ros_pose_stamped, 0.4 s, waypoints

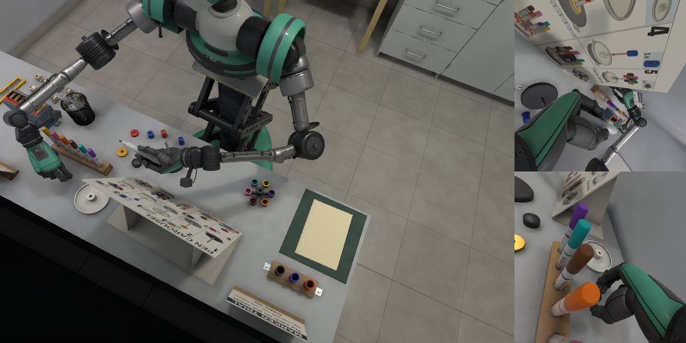R 630 -303 39, -1 0 -100, 46 89 0, 24, tips 15 28 125, 23 67 126, 7 67 126, -10 41 66, -21 39 59. L 496 -23 222, 11 -97 22, -30 18 94, 11, tips 15 -34 124, 24 -60 125, 6 -61 125, -10 -42 57, -22 -41 52. Base. Camera 773 451 1072, -42 -15 -90, -47 88 7
right_pose: {position: {x: 0.6299, y: -0.3030, z: 0.0387}, orientation: {x: -0.237, y: -0.971, z: 0.001, w: 0.005}}
right_gripper: {position: 0.0245}
right_thumb: {thumb_x: 0.0149, thumb_y: 0.0275, thumb_z: 0.1247}
right_index: {index_x: 0.0235, index_y: 0.0669, index_z: 0.1261}
right_middle: {middle_x: 0.0065, middle_y: 0.0671, middle_z: 0.1258}
right_ring: {ring_x: -0.0096, ring_y: 0.0405, ring_z: 0.0660}
right_little: {little_x: -0.0215, little_y: 0.0394, little_z: 0.0594}
left_pose: {position: {x: 0.4962, y: -0.0228, z: 0.2221}, orientation: {x: 0.620, y: -0.054, z: 0.152, w: 0.767}}
left_gripper: {position: 0.0114}
left_thumb: {thumb_x: 0.0148, thumb_y: -0.0338, thumb_z: 0.1241}
left_index: {index_x: 0.0236, index_y: -0.0597, index_z: 0.1252}
left_middle: {middle_x: 0.0064, middle_y: -0.0608, middle_z: 0.1252}
left_ring: {ring_x: -0.0097, ring_y: -0.0421, ring_z: 0.0574}
left_little: {little_x: -0.0218, little_y: -0.0415, little_z: 0.0525}
base: {forward: 0.0000, left: 0.0000, turn_left: 0.000}

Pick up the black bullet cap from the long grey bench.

right_pose: {position: {x: 0.6309, y: -0.3047, z: 0.0227}, orientation: {x: -0.238, y: -0.971, z: -0.002, w: 0.002}}
right_gripper: {position: 0.0125}
right_thumb: {thumb_x: 0.0151, thumb_y: 0.0340, thumb_z: 0.1242}
right_index: {index_x: 0.0235, index_y: 0.0604, index_z: 0.1253}
right_middle: {middle_x: 0.0065, middle_y: 0.0620, middle_z: 0.1254}
right_ring: {ring_x: -0.0096, ring_y: 0.0404, ring_z: 0.0656}
right_little: {little_x: -0.0213, little_y: 0.0395, little_z: 0.0594}
left_pose: {position: {x: 0.4969, y: -0.0226, z: 0.2224}, orientation: {x: 0.623, y: -0.056, z: 0.152, w: 0.765}}
left_gripper: {position: 0.0000}
left_thumb: {thumb_x: 0.0146, thumb_y: -0.0388, thumb_z: 0.1228}
left_index: {index_x: 0.0234, index_y: -0.0570, index_z: 0.1247}
left_middle: {middle_x: 0.0066, middle_y: -0.0568, middle_z: 0.1240}
left_ring: {ring_x: -0.0098, ring_y: -0.0418, ring_z: 0.0576}
left_little: {little_x: -0.0213, little_y: -0.0411, little_z: 0.0529}
base: {forward: 0.0000, left: -0.0003, turn_left: 0.000}
